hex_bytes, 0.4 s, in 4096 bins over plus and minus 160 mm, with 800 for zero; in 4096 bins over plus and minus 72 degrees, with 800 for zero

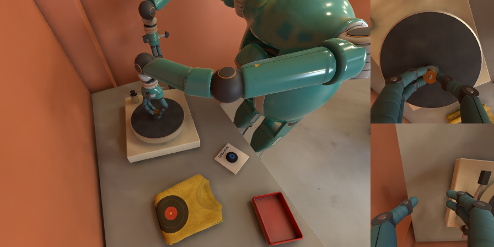R -177 524 867, 0 100 1, 37 1 -93, 56, tips 0 -37 146, 12 36 147, -12 36 147. L -153 576 542, 0 100 0, 96 0 -28, 15, tips 0 15 145, 12 -17 146, -12 -18 146. Base. Camera 1447, -4 78 63, 100 5 0

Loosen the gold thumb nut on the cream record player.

8008008008008008008DA8008008008008008008008008008237EE7FD8027F9296FF48007DF7E68008137FE80080E801800800800
